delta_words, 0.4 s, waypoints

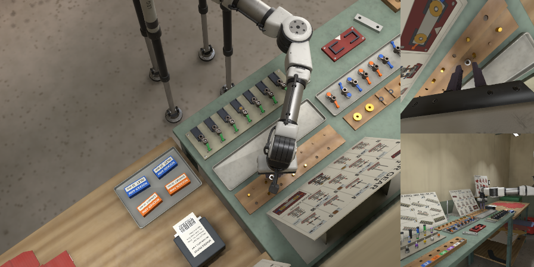R 156 1339 400, -1 100 0, -100 -1 -2, 24. Base. Camera 2236, -5 93 37, 100 5 0

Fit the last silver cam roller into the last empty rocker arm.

R left 1 down 21 near 1 tipaway 0 B500500500
